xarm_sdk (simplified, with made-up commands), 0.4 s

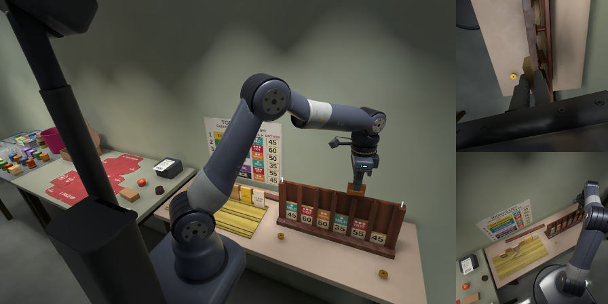R 446 -378 263, 0 0 -100, 99 16 0, 10. Base. Camera -293 -367 764, 75 48 -46, 49 -87 -11
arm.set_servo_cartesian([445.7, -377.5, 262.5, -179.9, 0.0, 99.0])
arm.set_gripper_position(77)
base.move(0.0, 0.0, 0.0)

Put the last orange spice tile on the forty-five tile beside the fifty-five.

arm.set_servo_cartesian([466.9, -459.1, 253.3, -179.9, 0.7, 90.2])
arm.set_gripper_position(0)
base.move(-0.1, 0.0, 0.0)
